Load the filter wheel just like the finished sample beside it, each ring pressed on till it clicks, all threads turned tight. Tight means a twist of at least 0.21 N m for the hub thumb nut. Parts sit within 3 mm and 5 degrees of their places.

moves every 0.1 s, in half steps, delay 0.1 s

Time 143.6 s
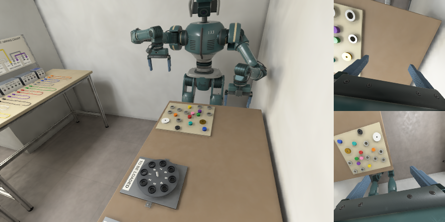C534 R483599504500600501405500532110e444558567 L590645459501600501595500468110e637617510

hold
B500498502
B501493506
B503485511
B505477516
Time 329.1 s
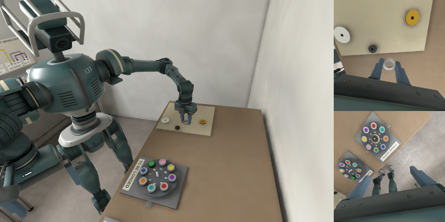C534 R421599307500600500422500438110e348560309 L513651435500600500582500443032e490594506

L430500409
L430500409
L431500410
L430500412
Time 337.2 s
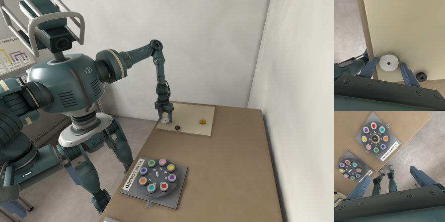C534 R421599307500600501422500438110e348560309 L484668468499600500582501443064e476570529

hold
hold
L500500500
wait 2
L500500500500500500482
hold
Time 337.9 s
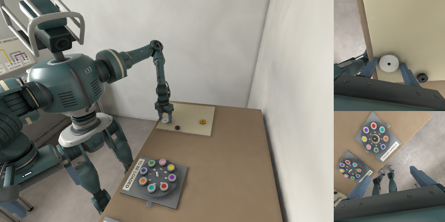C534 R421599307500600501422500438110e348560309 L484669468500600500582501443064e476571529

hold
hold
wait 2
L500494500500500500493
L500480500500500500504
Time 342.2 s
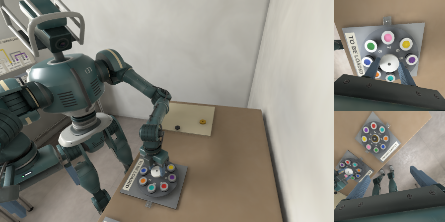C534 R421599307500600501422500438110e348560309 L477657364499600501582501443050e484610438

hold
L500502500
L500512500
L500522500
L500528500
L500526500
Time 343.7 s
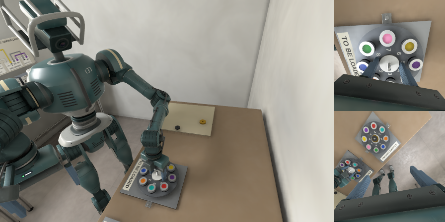C534 R421599307500600501422500438110e348560309 L477664364500600501582501443059e483612439

L500492500
L500480500
L506466508500500500493
L515458523
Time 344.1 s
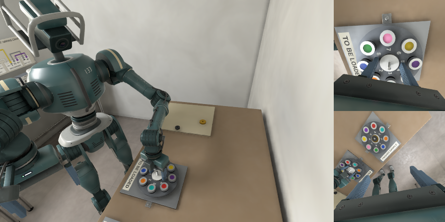C534 R421599307500600501422500438110e348560309 L477662364500600500582501443059e483612438

L531458544
L548466568
L558478584
L562488592e533486592
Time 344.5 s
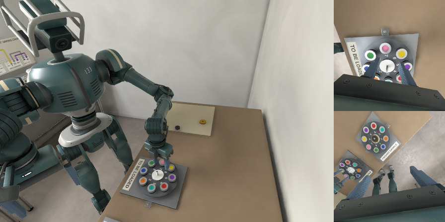C534 R421599307500600501422500438110e348560309 L483654373500600500582500443052e488609446

L563494593
L565498595
L565500595
L566500593
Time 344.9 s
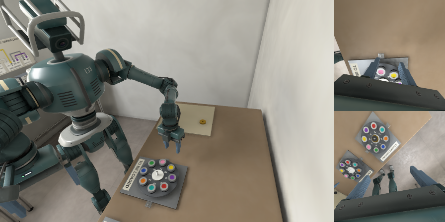C534 R421599307500600501422500438110e348560309 L497652394500600500582501443052e495606471

L566500596
L565500595
L565502595
L566500593
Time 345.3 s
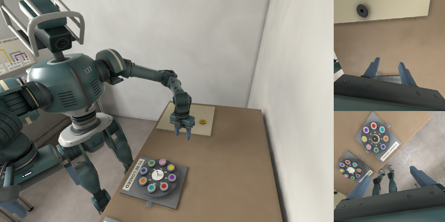C534 R421599307500600501422500438110e348560309 L509652412499600500582501443052e495603485

L565500595
L565500595
L563504593
L564506592
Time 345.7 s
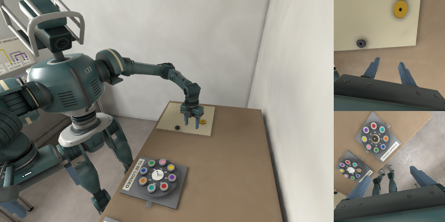C534 R421599307500600501422500438110e348560309 L523652432499600501582501443052e492597500

L563512590
L560520585
L550532572
L539540553
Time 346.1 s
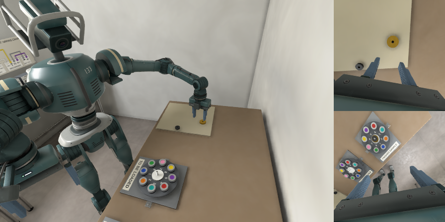C534 R421599307500600501422500438110e348560309 L536654451499600501582501443052e490593509

L525540533
L511532515
L502522504
L500510500
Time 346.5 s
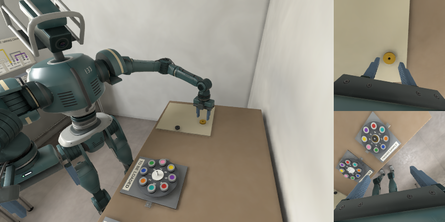C534 R421599307500600501422500438110e348560309 L542663459499600501582501443052e489594509

L500502500
hold
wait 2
L500510500
L500520500
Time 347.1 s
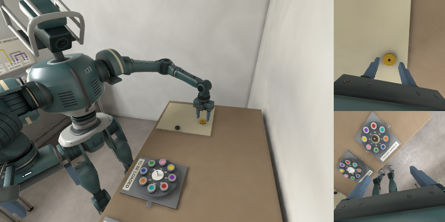C534 R421599307500600501422500438110e348560309 L542664459499600501582501443052e489594509

L500526500
L500524500
L500518500
L500510500
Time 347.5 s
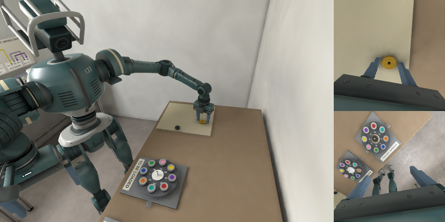C534 R421599307500600501422500438110e348560309 L542668459499600501582501443052e489596508

L500504500
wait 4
L500500500500500500482
hold
hold
hold
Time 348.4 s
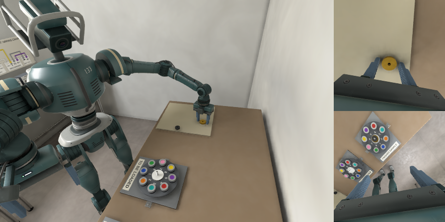C534 R421599307500600501422500438110e348560309 L542669459499600501582501443052e489596508

hold
hold
L500500500498500499492
hold
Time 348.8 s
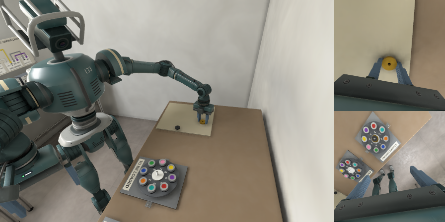C534 R421599307500600501422500438110e348560309 L542669459499600501582501443038e489596508

L500492500
L500480500500500500504
L498462496
L493446489e505476507
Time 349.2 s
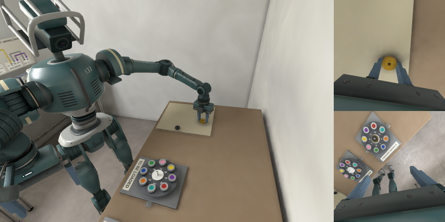C534 R421599307500600501422500438110e348560309 L542667459500600500582500443038e488596509

L482440472
L465442451
L449454430
L440466415
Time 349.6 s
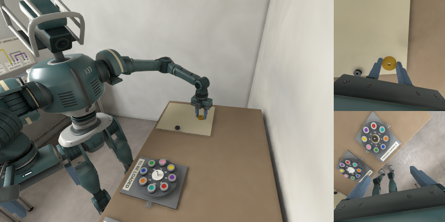C534 R421599307500600501422500438110e348560309 L537655451500600500582500443038e489592510

L437482407
L435492405
L435498405
L434498404
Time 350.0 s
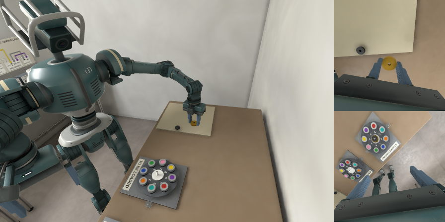C534 R421599307500600500422500438110e348560309 L523652432500600500582500443038e492596502

L435500405
L434500407
L435500405
L435500405e506518414
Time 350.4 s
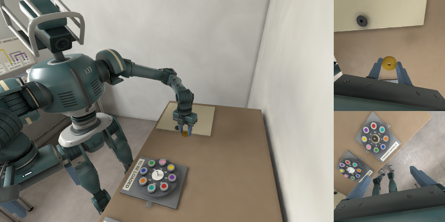C534 R421599307500600500422500438110e348560309 L510651412500600500582500443038e494602488

L435500405
L435498405
L434500407
L437500407
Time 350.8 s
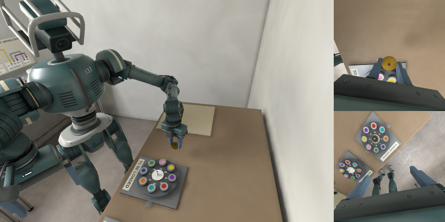C534 R421599307500600500422500438110e348560309 L496651392500600500582500443038e495606469

L437500410
L439500411
L445502422
L455504435
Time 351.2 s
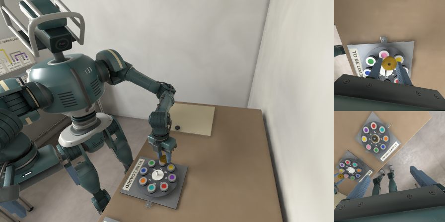C534 R421599307500600500422500438110e348560309 L483652374500600500582500443038e490608450

L467504452
L478504467
L487504481
hold
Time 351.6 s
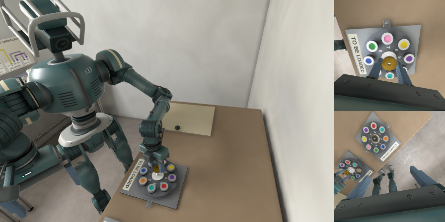C534 R421599307500600500422500438110e348560309 L477653364500600500582500443038e485608439

hold
hold
L500500500502500501500
hold
hold
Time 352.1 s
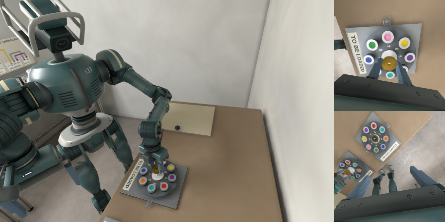C534 R421599307500600501422500438110e348560309 L477653364500600500582500443038e485608438

hold
L500504500
L500510500502500501500
L500512500
L500510500
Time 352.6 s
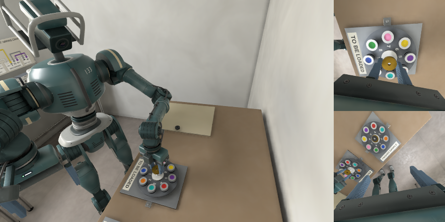C534 R421599307500600501422500438110e348560309 L477654364499600501582501443038e485609437

L500512500
L500512500
L500508500
hold
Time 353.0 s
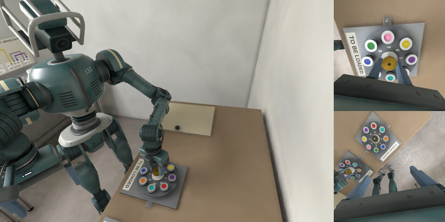C534 R421599307500600501422500438110e348560309 L477657364499600501582502443038e484610437

hold
hold
L500508500
L500516500
L500520500
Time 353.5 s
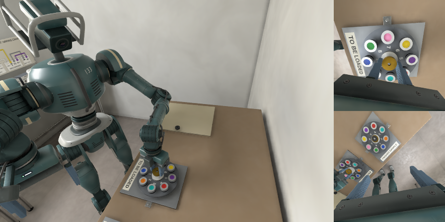C534 R421599307500600501422500438110e348560309 L477657364499600501582502443038e484610438

L500516500
L500514500
L500510500
hold
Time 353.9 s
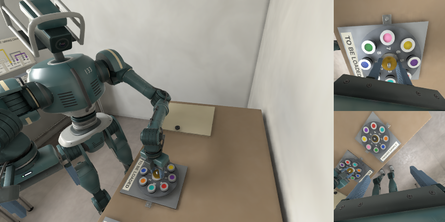C534 R421599307500600501422500438110e348560309 L477661364499600501582502443038e483611438

hold
L500502500500500500510
L500502500500500500509
hold
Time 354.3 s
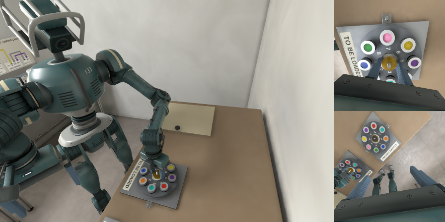C534 R421599307500600501422500438110e348560309 L477662364499600501582501443045e483612438

hold
L500492500
L500482500
L502470510500500500495
L508464528
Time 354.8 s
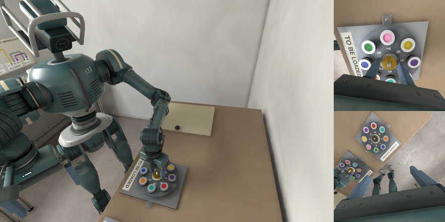C534 R421599307500600501422500438110e348560309 L477660364499600501582501443047e483611438

L517464552
L525474577
L528484595
L532492603e532494603
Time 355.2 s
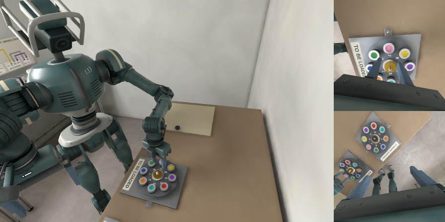C534 R421599307500600501422500438110e348560309 L481653376499600501582501443042e490610452

L532496606500500500500
L533500608
L532500609
L533500608
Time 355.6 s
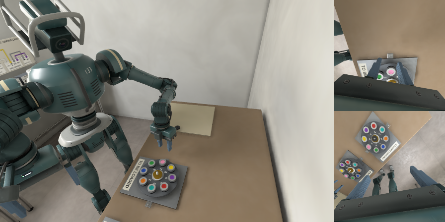C534 R421599307500600501422500438110e348560309 L486652396500600500582500443042e493609469

L532500606
L532502606
L533504608
L533508608
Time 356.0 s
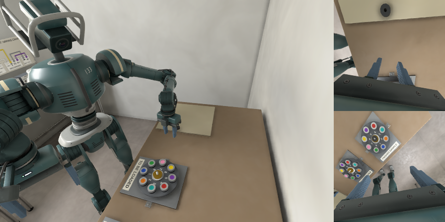C534 R421599307500600501422500438110e348560309 L493652418500600500582501443042e493603493

L531514601
L529522594500500500500
L523532579
L517538558
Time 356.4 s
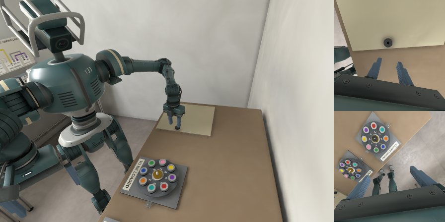C534 R421599307500600501422500438110e348560309 L500655439499600500582501443042e487592513

L512538536
L507532516
L503522505
hold
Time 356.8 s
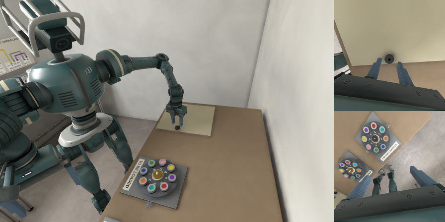C534 R421599307500600501422500438110e348560309 L502662448499600500582501443042e484589518

hold
hold
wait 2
L498510499
L498520499
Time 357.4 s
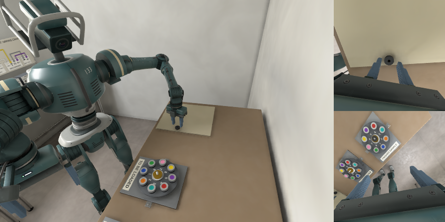C534 R421599307500600501422500438110e348560309 L502663448500600500582501443042e484589518

L497524500
L500520500
L500514500
L500510500
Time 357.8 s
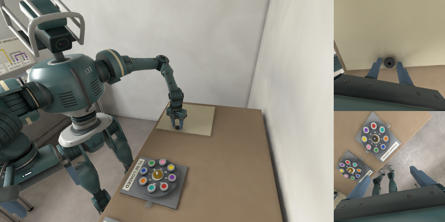C534 R421599307500600501422500438110e348560309 L502668448499600501582501443042e484591517

hold
hold
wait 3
L500500500500500500481
hold
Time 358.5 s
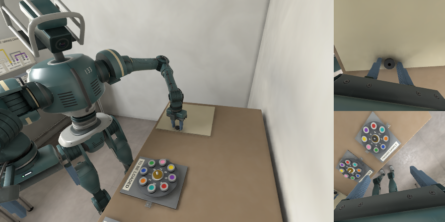C534 R421599307500600501422500438110e348560309 L502669448499600501582501443041e484591517

hold
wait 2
L500500500500500500491
L500496500
L500488500
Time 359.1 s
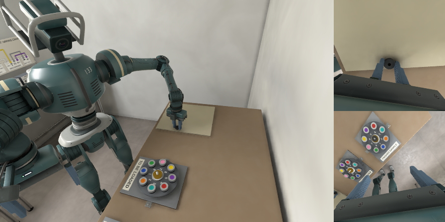C534 R421599307500600501422500438110e348560309 L502669448499600501582501443028e484591517

L500476500500490500500
L501466498500474500500
L498456490500456500500
L492450478500444500500
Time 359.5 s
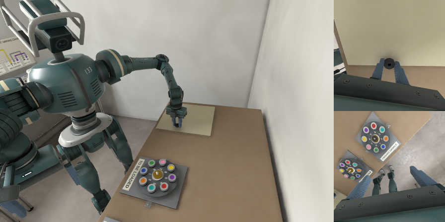C534 R421599307500600501422500438110e348560309 L502663448500600500588501453028e484590518

L490454468500442500500
L488466464500450500500
L489478463500456500500
L489484463500458500500
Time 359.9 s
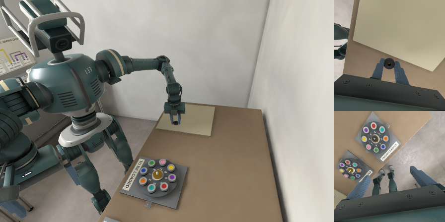C534 R421599307500600501422500438110e348560309 L500655441500600500600500490028e486591515

L488488461500460503500e514520467
L489490460499460502500
L487492459500460500500
L487494459500460500500
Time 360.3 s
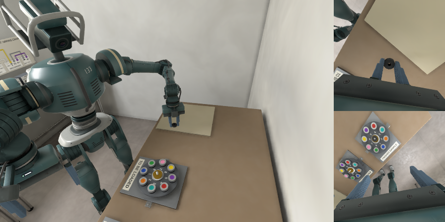C534 R421599307500600500422500438110e348559309 L498652433499600500598501520028e489596509

L487494459500458500500
L487496459500458500500
L486498457500460500500
L486500457500460500500
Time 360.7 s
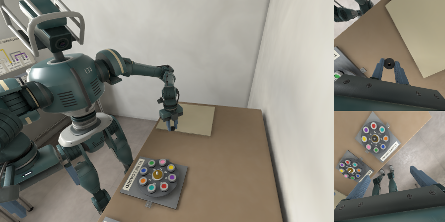C534 R421599307500600500422500438110e348560309 L495651424499600500588500548028e491601500

L487500459500458500500
L489500457500458500500
L489498457500460500500
L487500459500460500500
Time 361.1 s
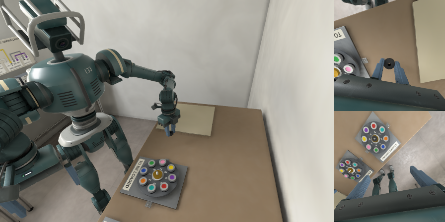C534 R421599307500600500422500438110e348560309 L492651415500600500570500572028e492607491

L487500459500458500500
L487500459500458500500
L486500457500460500500e504506457
L487500459500460500500e509494458
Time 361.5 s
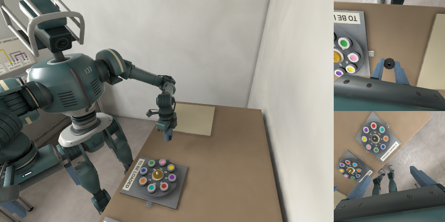C534 R421599307500600500422500438110e348560309 L490651407499600500545500589028e491611481

L487498459500460500500e505496460
L487498459500458500500e500502459
L486500457500458500500e503496458
L487502459500460500500e502496460
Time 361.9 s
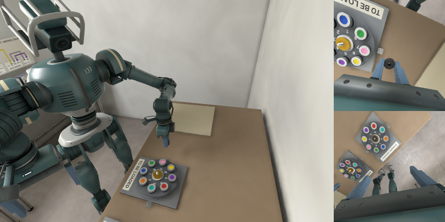C534 R421599307500600500422500438110e348560309 L487651398499600501517499598028e492611472

L489500457498460499500e496502458
L487500459498460499500e493504458
L486500457499460502500e497494459
L487500459499458502500e497492459
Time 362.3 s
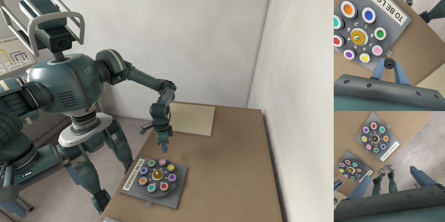C534 R421599307500600500422500438110e348560309 L484651389500600501488499599028e492611463

L485500449500450500500e491500448
L481500435500436500500
L479500428500428500500
L479500434498430499500
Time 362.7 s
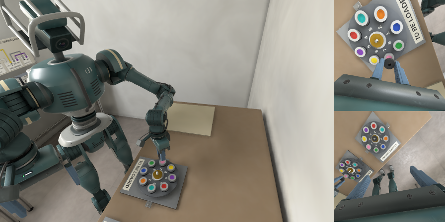C534 R421599307500600500422500438110e348560309 L481651377499600501450499587028e490611452

L482504444498442499500
L486504455498454499500
L489504466500464500500
L493504476500474500500
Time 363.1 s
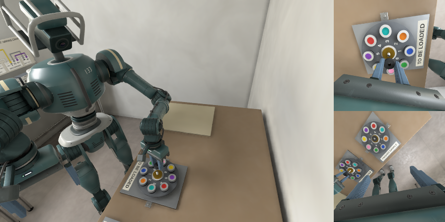C534 R421599307500600500422500438110e348560309 L477652366500600501418499558028e483613438

L497504487500486500500
hold
hold
hold
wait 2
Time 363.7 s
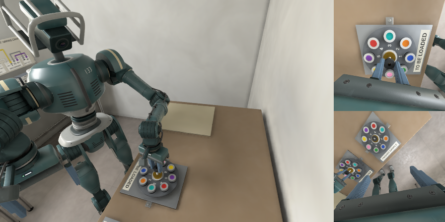C534 R421599307500600501422500438110e348560309 L477653364500600501415499553028e482613437

L498504499
L498508499
L498512499
L500512500
L500514500
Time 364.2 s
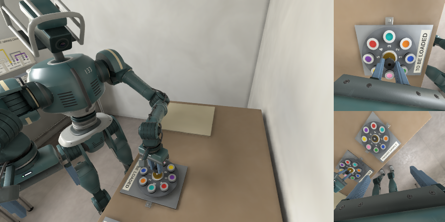C534 R421599307500600501422500438110e348560309 L476654364499600501415499553028e481614437

L500514500
hold
hold
hold
